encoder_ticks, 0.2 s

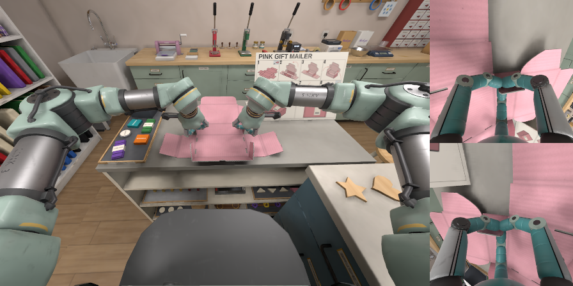R joints 100 33 -99 106 -137 91 79, 588 -131 899, 47 1 -88, -77 49 -40, 1, tips 0 -10 131, 6 1 131, -9 5 132. L joints 95 26 -92 103 -144 101 79, 585 85 899, 47 0 -88, 76 51 40, 1, tips 0 8 132, 6 -2 131, -10 -5 132. Torso joints 255. Base. Head 0 45. Camera 106 0 1293, 70 0 -71, 0 -100 0
3187,2419,923,3251,489,3081,2950,1,0,-10,131,6,1,131,-9,5,132,3131,2344,1004,3224,409,3193,2942,1,0,8,132,6,-2,131,-10,-5,132,255,0,0,2048,2048,2560

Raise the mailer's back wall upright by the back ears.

3184,2419,921,3253,487,3080,2953,0,0,2,122,-10,-5,117,9,-5,116,3129,2343,1001,3225,408,3194,2943,4,0,-6,121,-10,6,116,11,6,115,255,0,0,2048,2047,2560
